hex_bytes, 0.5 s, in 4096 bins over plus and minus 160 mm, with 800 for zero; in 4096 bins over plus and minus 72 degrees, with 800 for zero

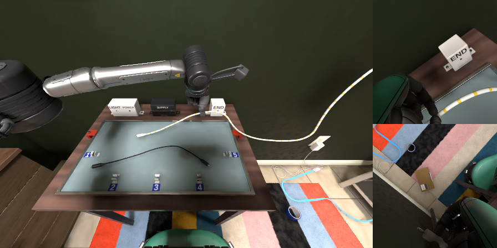R 541 98 325, -3 61 79, 3 79 -61, 0, tips 18 36 106, 19 57 107, 6 45 63, -10 43 56, -22 41 51. L 60 310 350, 10 99 -13, -5 -12 -99, 0, tips 18 -39 107, 19 -54 108, 7 -45 63, -10 -43 56, -22 -42 51. Base. Head 0 35. Camera 430, 0 72 69, 100 0 0

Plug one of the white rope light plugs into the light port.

95B76772482E808806FF180080080080080080080080080080080080080080080097E7E6C6986077E83FFFF800800800800800800800800800800800800800800800800800800800800
